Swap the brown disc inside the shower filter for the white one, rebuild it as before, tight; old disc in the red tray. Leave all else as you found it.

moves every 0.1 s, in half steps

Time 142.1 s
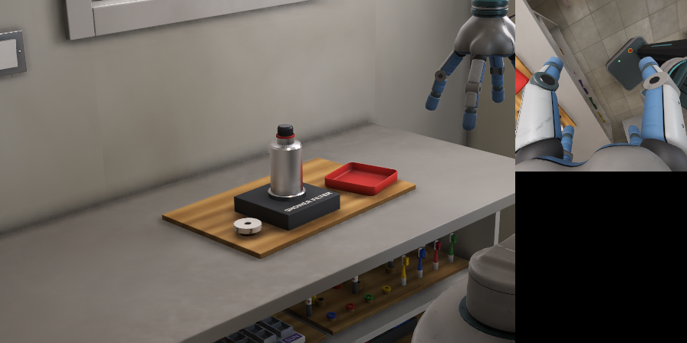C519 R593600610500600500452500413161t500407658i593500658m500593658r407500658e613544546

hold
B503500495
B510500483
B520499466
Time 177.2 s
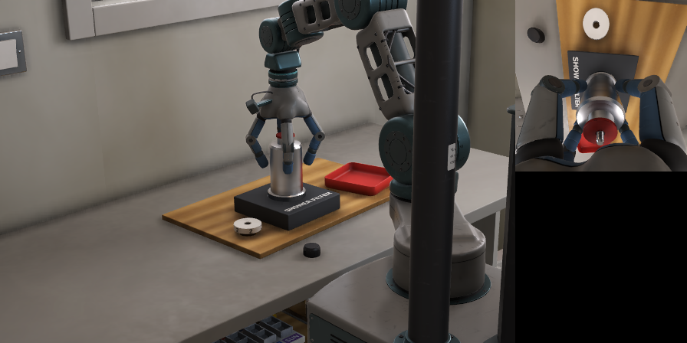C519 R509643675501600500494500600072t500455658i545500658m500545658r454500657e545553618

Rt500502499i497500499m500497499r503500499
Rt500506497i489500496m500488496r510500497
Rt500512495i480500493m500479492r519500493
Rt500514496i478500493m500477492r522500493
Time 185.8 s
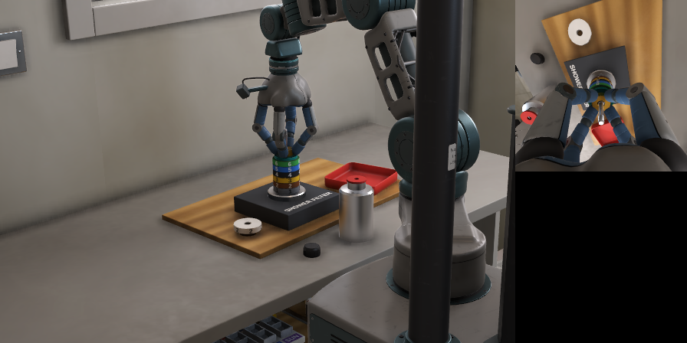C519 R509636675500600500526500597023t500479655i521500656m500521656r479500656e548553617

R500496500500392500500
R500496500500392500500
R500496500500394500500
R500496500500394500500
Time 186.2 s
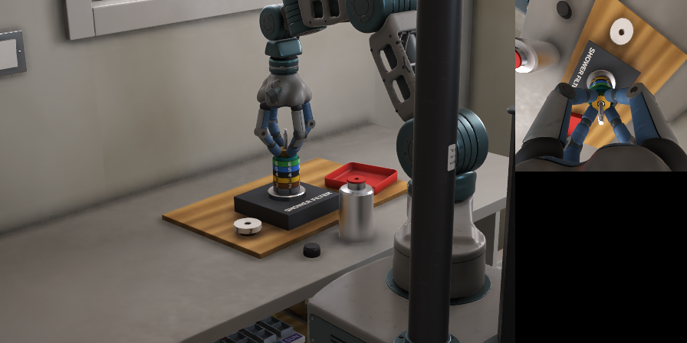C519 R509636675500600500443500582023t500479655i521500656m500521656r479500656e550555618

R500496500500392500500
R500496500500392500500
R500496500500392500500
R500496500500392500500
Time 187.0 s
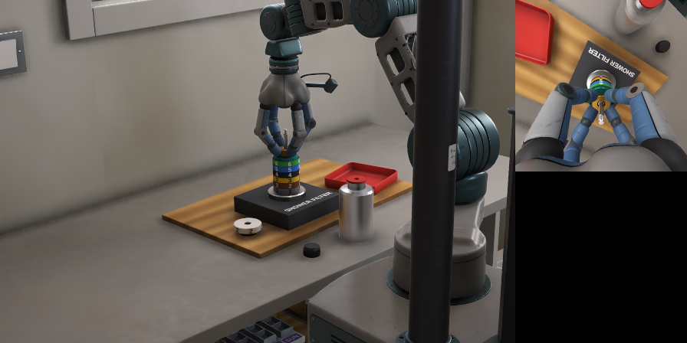C519 R509636675500600500417500444023t500479655i521500656m500521656r479500656e552557619

R500496500500392500500
R500496500500398500500t500518490i472500482m500471482r528500482
R500496500500422500500t500506497i490500495m500490495r510500495
R500498500500458500500t500499500i501500500m500501500r499500500
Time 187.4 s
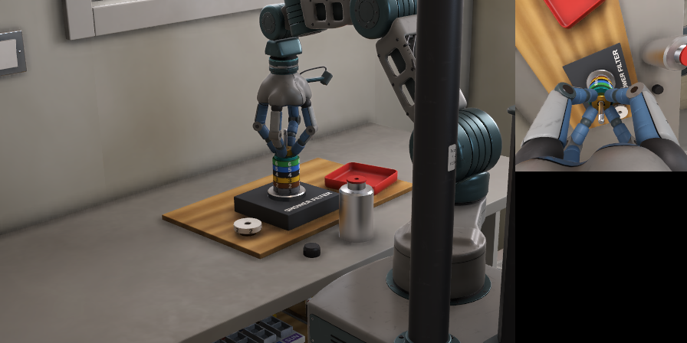C519 R509636675500600500463500407024t500479655i521500656m500521656r479500656e552557619

R500498500500522500500t500497500i503500500m500503500r497500500
R500498500502580499500t500495500i504500500m500504500r495500500
R500500500500610500500t500492500i508500500m500508500r492500500e500498500
R500500500500616500500t500493502i508500501m500509501r493500501
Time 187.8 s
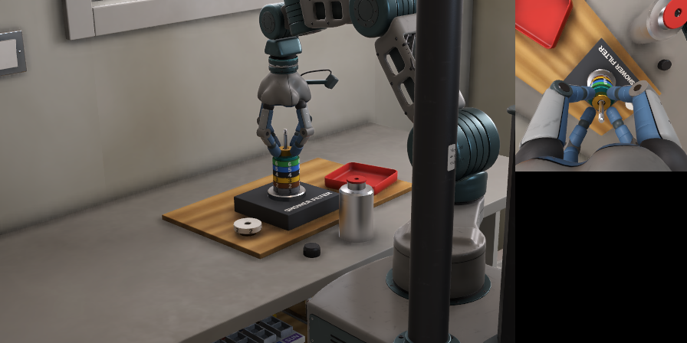C519 R509636675500600500422500438039t500471656i528500656m500529656r472500656e552557619

R502502499500616500500m500506501r495500501
R499502498500616500500t500498501
R499500498500614500500
R501498502500614500500
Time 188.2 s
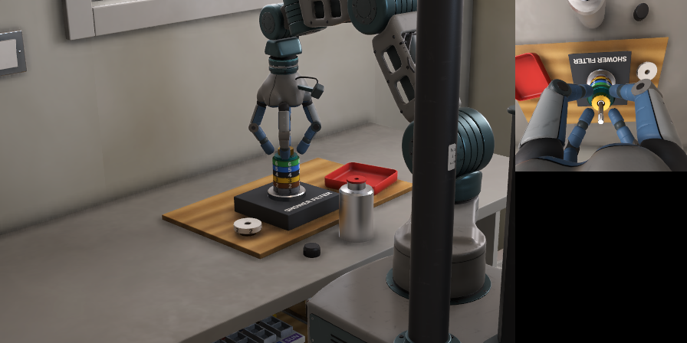C519 R509636675500600501401500516046t500468657i532500657m500532657r469500657e551555618

R500500500498614501500e499500503
R500500500498614501500
R503500501500616500500
R500500500500616500500
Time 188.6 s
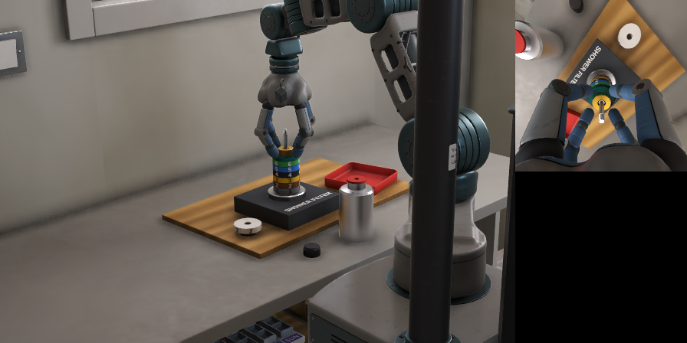C519 R509636676500600500445500584046t500468657i532500657m500532657r468500657e550555618

R497500499500614500500
R500500500500614500500
R500500500500616500500e497498499
R500500500500616500500
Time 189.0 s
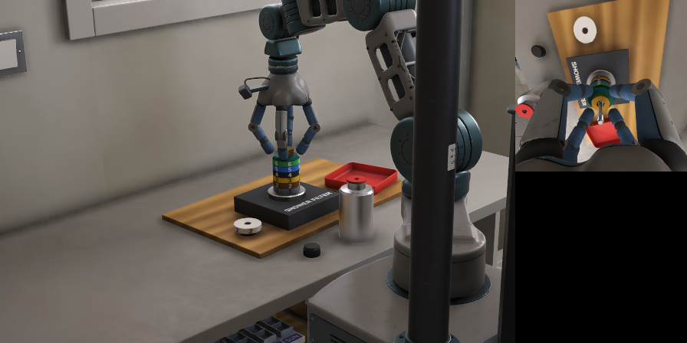C519 R509636675500600500515500599046t500468657i532500657m500532657r468500657e549554618

R502500499500614500500
R500500500500614500500
R500500500500614500500
R500500500500616500500
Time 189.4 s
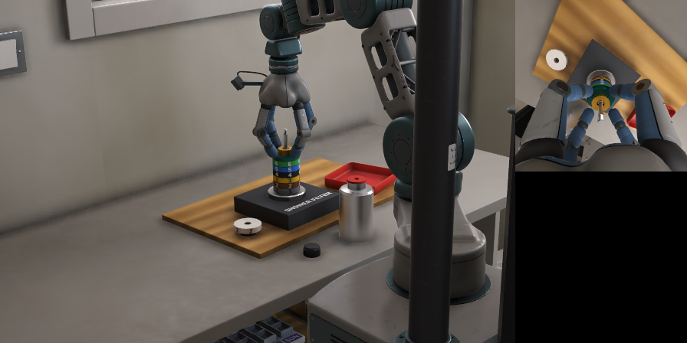C519 R509636675500600500588500547046t500468657i532500657m500532657r468500657e547553617

R499500498500616500500e497496497
R499500498500614500500
R502500499500614500500
R500500500500610500500t500505500i495500500m500495500r505500500
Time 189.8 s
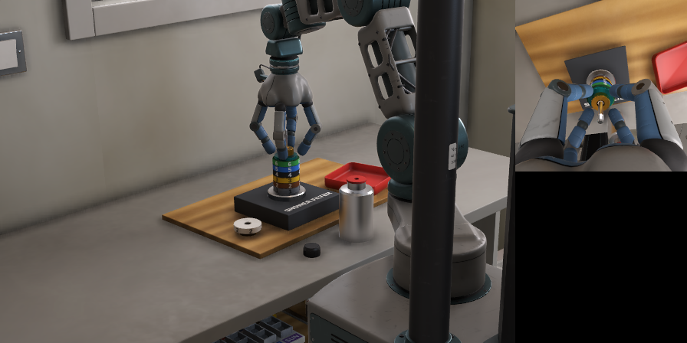C519 R509636675500600500594500467045t500468657i532500657m500532657r469500657e546552616

R498500501500582500500t500511500i489500500m500489500r511500500
R500500500500550500500t500512500m500488500r511500500
R500500500500522500500t500502500i496500500m500495500r504500500
Rt500507496i489500495m500489494r511500494
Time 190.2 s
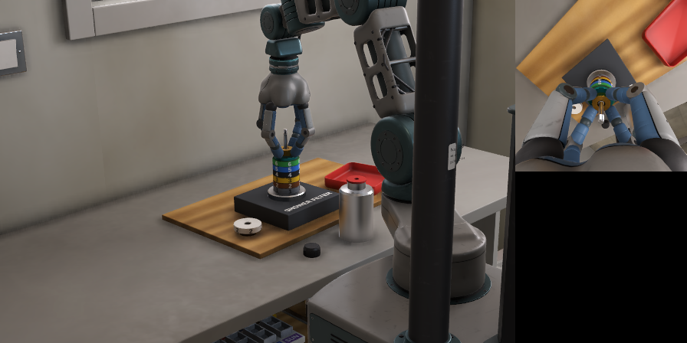C519 R509636675500600500579500438029t500476658i524500657m500524658r476500658e545551616

Rt500516491i477500487m500476486r524500486
Rt500520489i472500483m500472483r529500483
Rt500520489i471500483m500470482r529500482
Rt500517491i474500485m500473484r527500484
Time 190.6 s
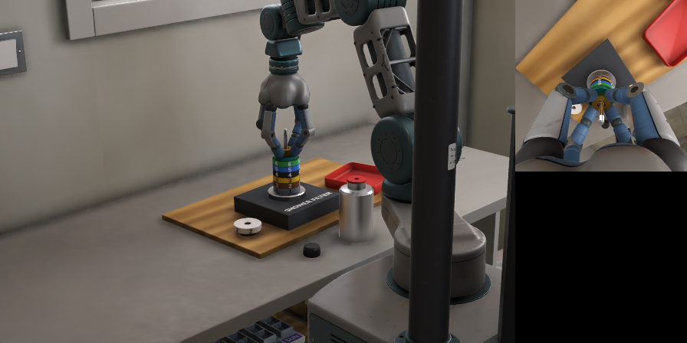C519 R509636675500600500579500438025t500478656i522500656m500522656r478500656e544551616

R500498500500476500500t500516491i476500486m500475485r525500485
R500498500502432499500t500512494i481500490m500480489r520500489
R500498500502398499500t500511495i483500491m500482491r518500491
R500498500500386500500e516508506
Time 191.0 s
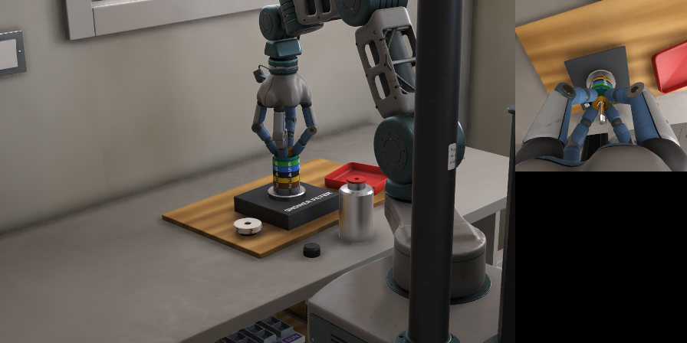C519 R509636675500600500599500485025t500478656i522500656m500522656r478500656e545551616

R501498502498386501500i482500490m500481490r519500490
R501498502500386500500t500513494i480500490m500479489r520500489
R500498500500386500500r521500489
R500498500501384502500r520500489
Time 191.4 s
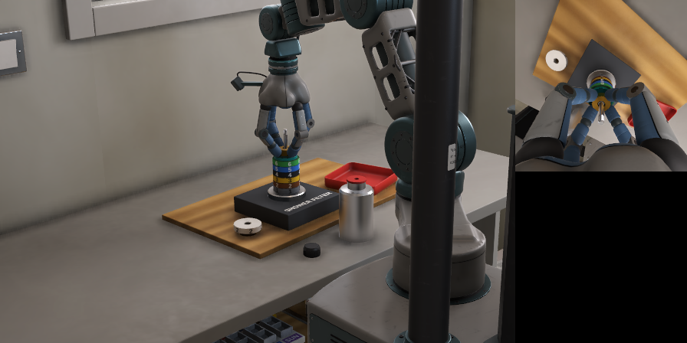C519 R509636675500600500578500563025t500478656i522500656m500522656r478500656e547553617

R500498500500384500500i481500490m500480489
R500498500500384500500t500512494
R500498500500384500500i482499490m500481490r519499490
R500498500500384500500i482499491
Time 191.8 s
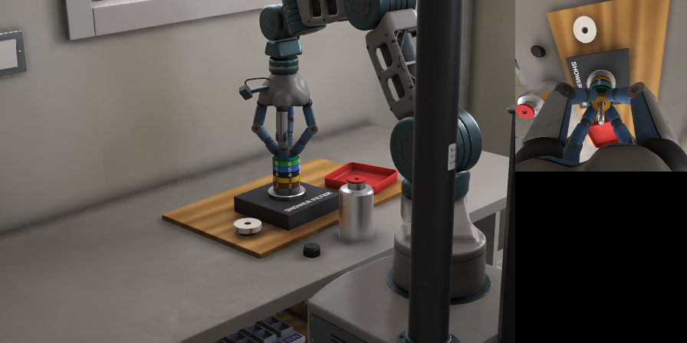C519 R509636675500600500505500600025t500478656i522500656m500522656r478500656e549553617

R500498500500386500500t500512495e509510505
R500498500500386500500r519499490
R500498500500384500500
R500498500500384500500
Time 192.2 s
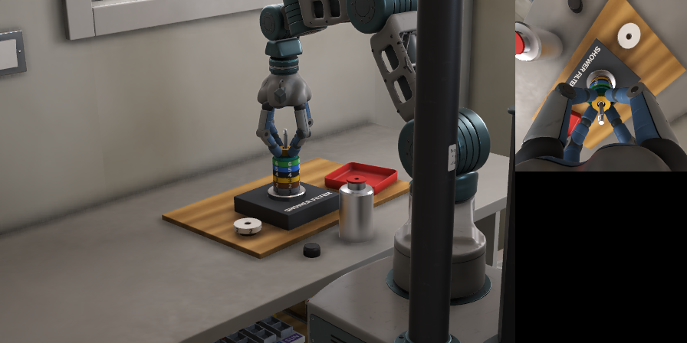C519 R509636675500600500430500571025t500478656i522500656m500522656r478500656e550555618

R500498500500386500500
R500498500500386500500
R500498500500386500500
R500498500500384500500
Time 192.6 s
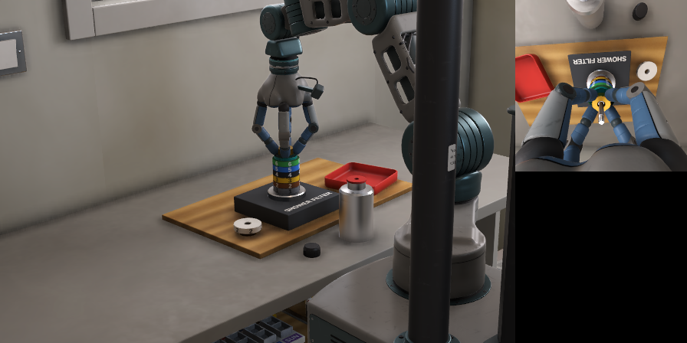C519 R509636675500600500400500497025t500478656i522500656m500522656r478500656e551556618

R500498500500384500500
R500498500500384500500e506510504
R500498500500386500500
R500498500500386500500
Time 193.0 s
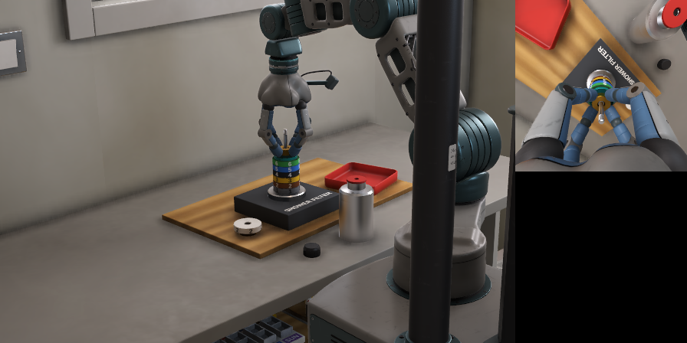C519 R509636675500600500428500431025t500478656i522500656m500522656r478500656e552557619

R500498500500402500500t500506498i491499496m500490496r510499496
R500498500500432500500t500499500i501500500m500499500r501500500
R500498500500488500500t500498500i502500500m500502500r498500500
R500500500500556500500t500496500i504500500m500504500r496500500
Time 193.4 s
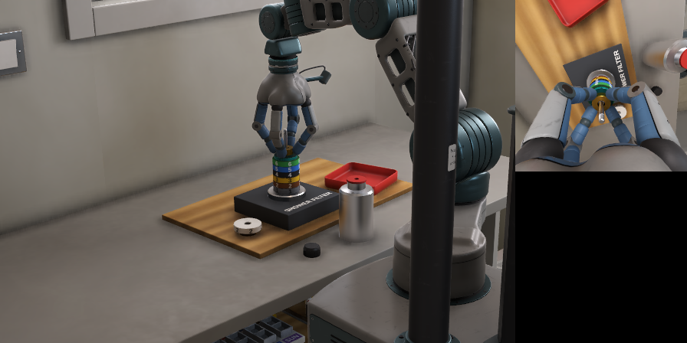C519 R509636675500600499461500408030t500476657i525500656m500525657r476500657e552558619

R500500500502600499500t500493500i507500500m500507500r493500500
R502500499502614499500t500492500i508500500m500508500r492500500
R499500498500614500500t500495501i505500501m500505501e502498499
R500500500500616500500r497500501
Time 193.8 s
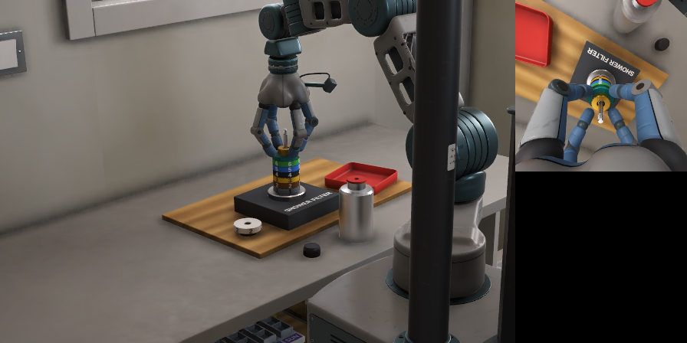C519 R509636675500600500406500465045t500468657i532500657m500532657r468500657e551556619

R503500501500616500500
R499500498500614500500
R500500500500614500500
R500500500500614500500
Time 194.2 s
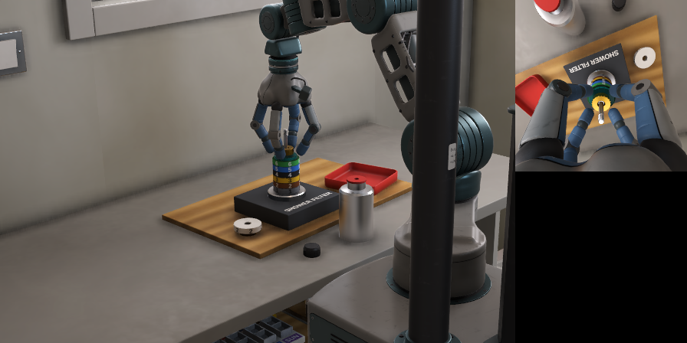C519 R509636675500600500407500536045t500468658i532500657m500532658r468500658e550555618

R500500500500616500500
R500500500500616500500e500500500
R500500500501614502500
R500500500501614502500
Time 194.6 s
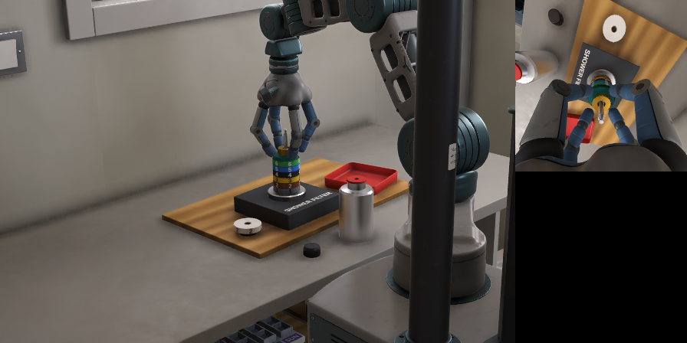C519 R509636675500600500474500596045t500468658i532500657m500532658r468500658e550555618

R500498500500614500500
R500500500500616500500
R500500500500616500500
R500500500500614500500
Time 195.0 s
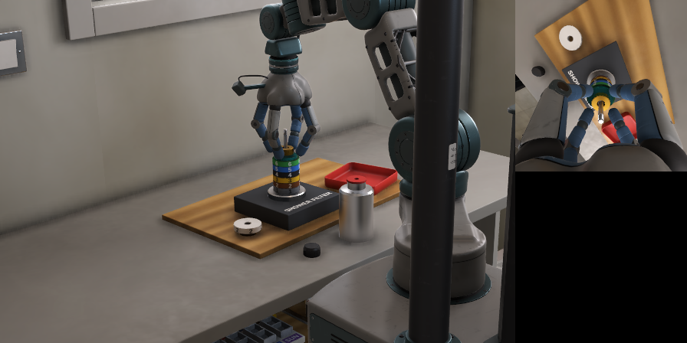C519 R509636675500600500545500589045t500468658i532500657m500532658r468500658e548553617

R500500500500614500500
R500500500500614500500e497498499
R500500500500616500500
R500500500500616500500
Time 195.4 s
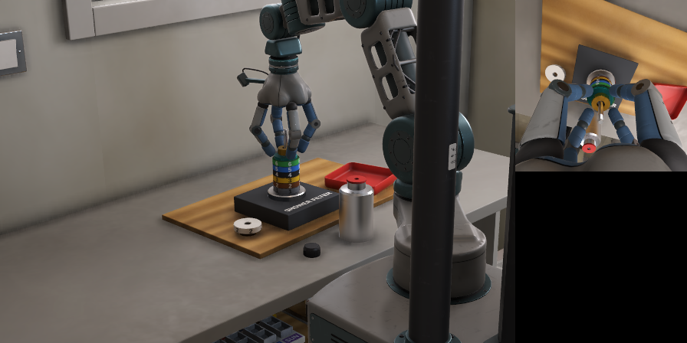C519 R509636676500600500599500517045t500468658i532500657m500532658r468500658e547552617

R500500500500614500500
R499500498500614500500
R502500499500598500500t500512500i488500500m500487500r513500500
R500498500500566500500
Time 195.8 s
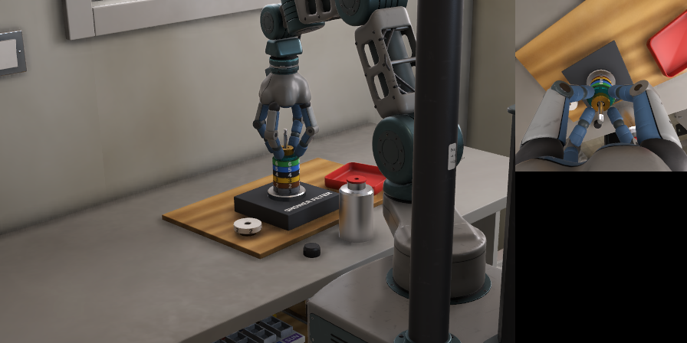C519 R509636675500600500584500446033t500474658i527500658m500526658r474500658e545551616

R500500500500536500500t500508500i488500500m500492500r511500500
R500500500t500504498i495500498m500494497r506500497
Rt500509495i488500493m500485492r514500492
Rt500514492i480500488m500477487r522500487
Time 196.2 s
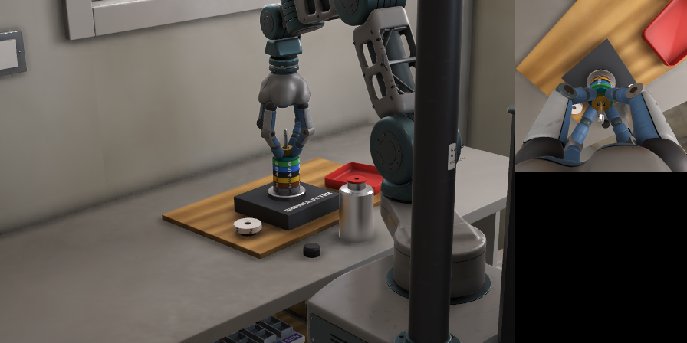C519 R509636675500600500578500438027t500477657i523500657m500523658r477500658e544551616

hold
Rm500479488
R500498500502492499500r520500489
R500498500502454499500e510504502
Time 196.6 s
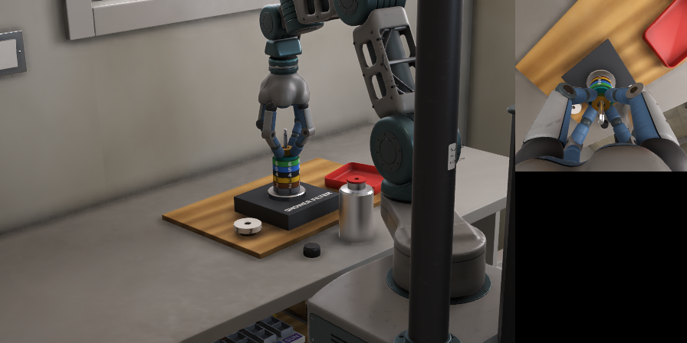C519 R509636675500600500582500442025t500478657i522500657m500522657r478500657e544551616

R500498500500412500500
R500498500500390500500
R500498500500386500500
R500498500501384502500
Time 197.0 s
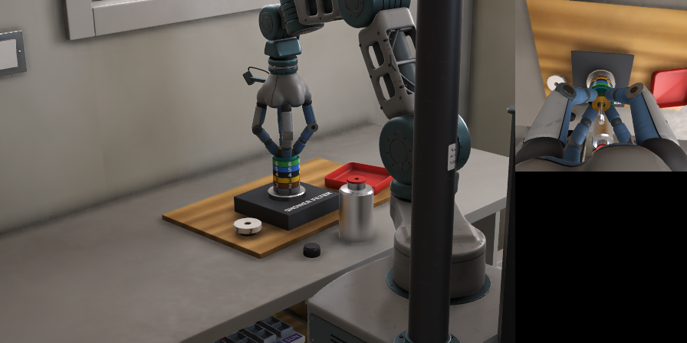C519 R509636675501600500600499505025t500478656i522500657m500522657r478500657e546552617

R500498500500384500500
R500496500500384500500
R500496500500384500500
R500496500500384500500e513508505
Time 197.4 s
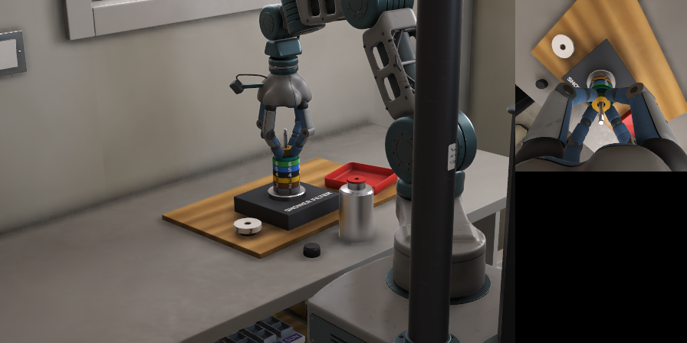C519 R509636675500600500563500578025t500478656i522500656m500522657r478500657e548553617

R500496500500386500500
R500498500498386501500
R500498500500384500500
R500496500500384500500
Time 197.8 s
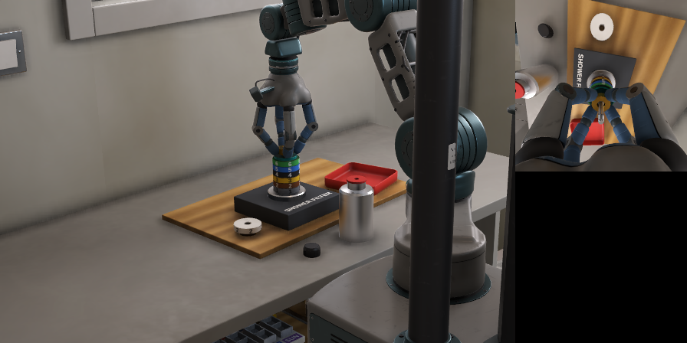C519 R509636675500600500485500599025t500478656i522500656m500522657r478500657e549554618

R500496500500384500500
R500498500500386500500
R500496500500386500500
R500496500500384500500
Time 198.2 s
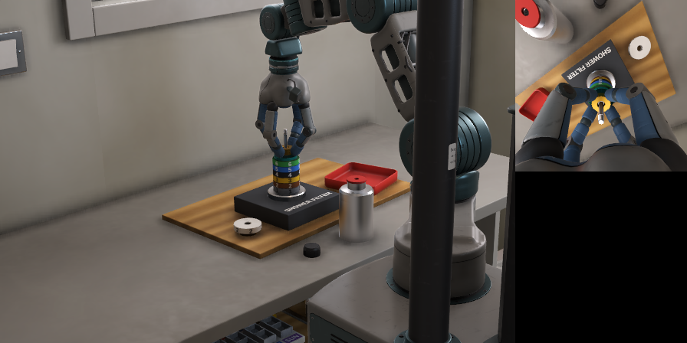C519 R509636675500600500417500556025t500478656i522500656m500522657r478500657e550555618

R500498500500384500500e508510503
R500496500500386500500
R500496500500386500500
R500498500500384500500
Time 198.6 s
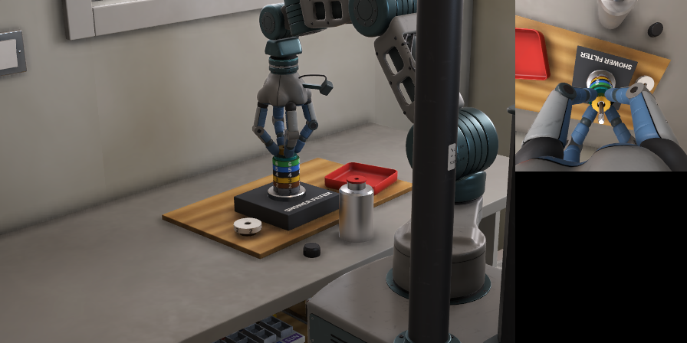C519 R509636675500600500406500466025t500478656i522500657m500522657r478500657e551557619

R500496500500384500500
R500496500500384500500
R500498500500390500500t500509496i485500493m500484493r515500493
R500498500501418502500t500503499i495500498m500495498r505500498
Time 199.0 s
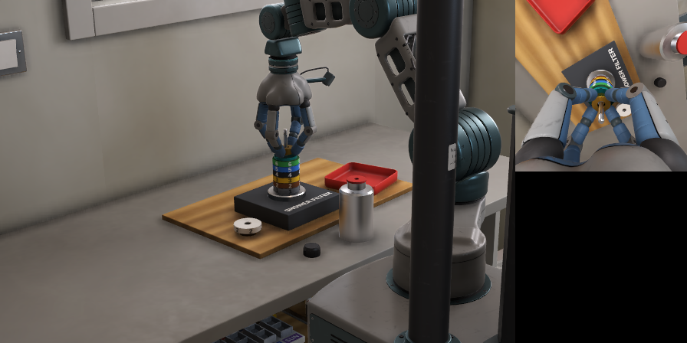C519 R509636675500600499451500413025t500478657i522500657m500522657r478500657e552557619

R500498500501458502500t500499500i501500500m500501500r499500500
R500498500502522499500t500497500i503500500m500503500r497500500
R500498500500580500500t500495500i505500500m500504500r495500500e500500500
R500500500500610500500t500492500i508500500m500508499r492500500
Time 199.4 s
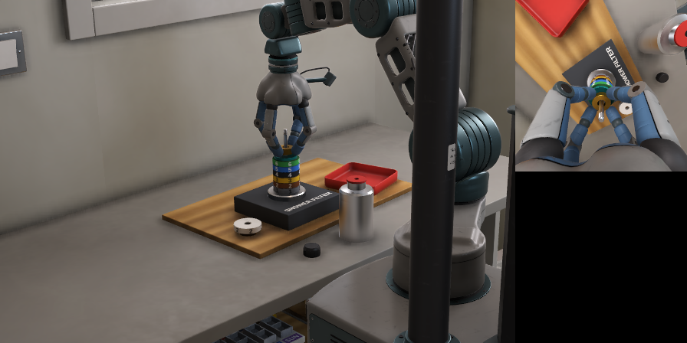C519 R509635675500600500436500423034t500473657i527500657m500526657r474500657e552557619

R502500499500616500500m500507500
R499500498500616500500
R500500500500614500500r498500500
R501500502500614500500e498500501
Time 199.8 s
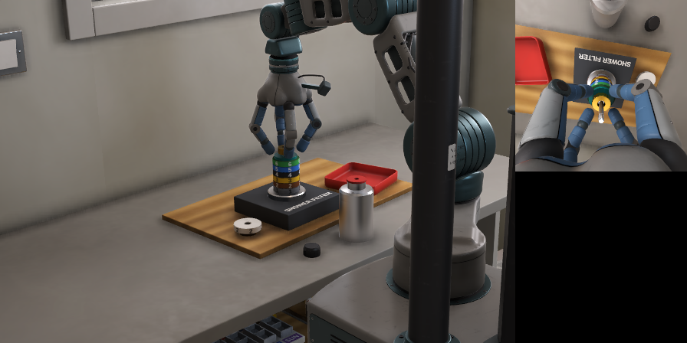C519 R509635676500600501400500495045t500468657i532500657m500532657r468500657e551556618

R500500500498614501500
R499500498498616501500
R500500500500616500500
R500500500500616500500
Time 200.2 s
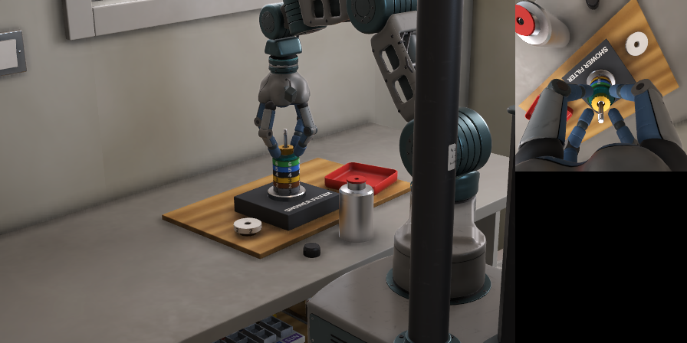C519 R509636675500600500429500571045t500468657i532500657m500532657r468500657e550555618

R500500500500614500500
R500500500500614500500
R500500500500614500500e498498501
R500500500500614500500
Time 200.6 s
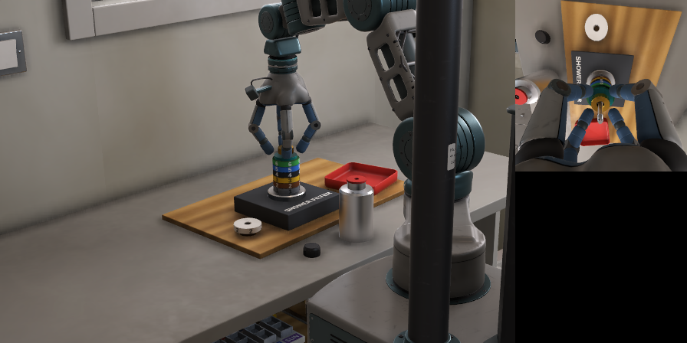C519 R508636675500600500494500600045t500468657i532500657m500532657r468500657e549554618

R503500501500616500500
R499500498500616500500
R499498498500614500500
R502498499501614502500
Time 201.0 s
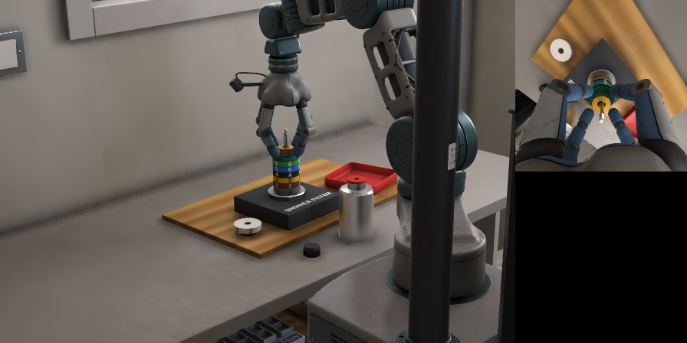C519 R509635675500600500577500564045t500468657i532500657m500532657r468500657e548553617

R501500502501614502500
R498500501500616500500e495500498
R500500500500616500500
R500500500500614500500
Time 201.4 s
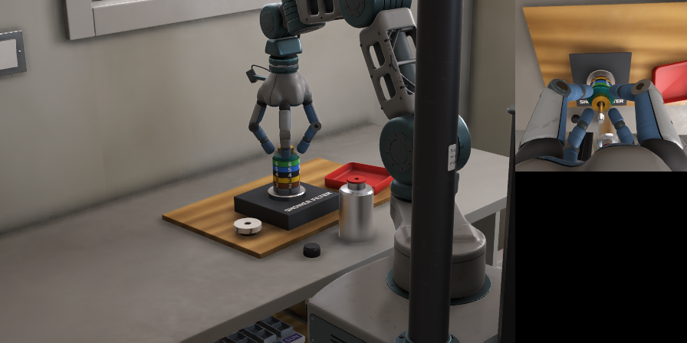C519 R509636676500600500599500486045t500468657i532500657m500532657r468500657e547552616

R500500500500608500500t500504500i495500500m500495500r506500500
R499500498500582500500t500510500i489500500m500489500r512500500
R500500500500552500500t500510500i489500500m500488500r512500500
R500500500500524500500t500503501i498500500m500498500r501500500
